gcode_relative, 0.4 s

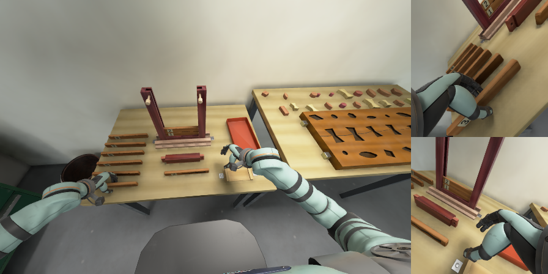R 400 -124 838, 1 39 -92, 100 -3 0, 49, tips 13 8 104, 18 70 106, 3 70 106. L 375 360 739, -4 -1 -100, -100 8 3, 30, tips 13 -18 105, 18 -61 105, 4 -60 105. Base. Camera 145 -8 1344, 60 -8 -80, -11 -99 2

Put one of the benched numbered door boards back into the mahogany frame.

T1 G91 G1 X0.0 Y0.0 Z0.0 A0.0 B0.0 C0.0 S49.2
T2 G91 G1 X0.0 Y0.0 Z-0.7 A0.0 B0.0 C0.0 S17.7
T2 M100 (thumb) -0.1 -9.2 0.0
T2 M100 (index) 1.0 6.2 0.0
T2 M100 (middle) 0.0 6.9 -1.5
